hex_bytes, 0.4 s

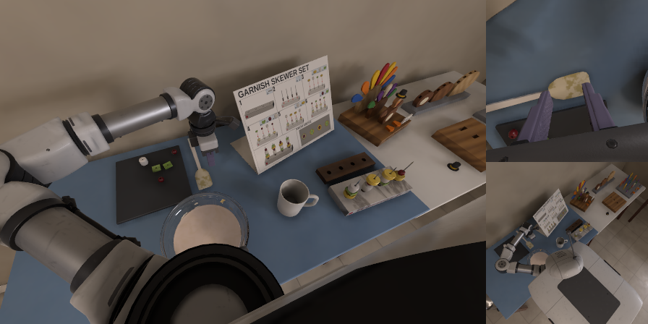R -107 494 404, 0 100 -1, 34 -1 -94, 38. Base. Head -22 52. Camera 606, 0 79 61, 100 0 0

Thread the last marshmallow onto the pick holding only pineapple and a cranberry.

35C5248C6800800800A77800800800800800
